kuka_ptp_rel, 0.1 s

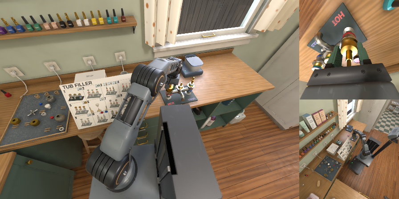R joints 123 52 66 0 62 165, -261 -486 131, 0 0 -100, 95 -32 0, 43. Torso joints 579. Base. Head -95 52. Camera -67 91 740, -5 -61 -79, -100 9 0

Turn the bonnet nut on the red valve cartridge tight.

PTP_REL {A1 -0.03, A2 0.07, A3 -0.10, A4 -0.02, A5 0.05, A6 0.04}
GRIP(58.4)
